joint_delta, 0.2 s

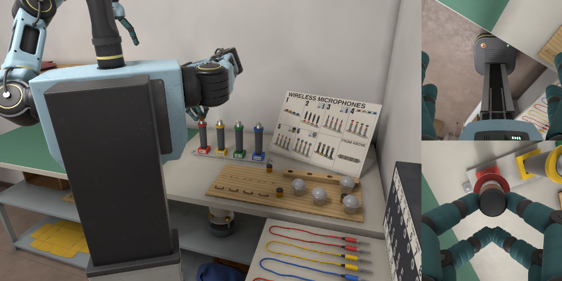R joints 93 26 -110 57 -88 76 -8, 621 -242 974, 9 -16 -98, -76 -64 3, 17, tips 19 -16 129, 19 17 130, -19 5 126, -19 -5 126. L joints 144 -1 -128 49 -28 104 -51, 479 40 1339, 0 0 -100, 0 -100 0, 112, tips 19 66 131, 19 -66 131, -19 -66 131, -19 66 131. Torso joints 762. Base. Camera -713 -133 1441, 91 -11 -40, -14 -99 -6

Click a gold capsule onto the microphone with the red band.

R501503504498506503494485t500532481i500454465m500469474r500532473 L498497500492500504498500 T499 B500500500
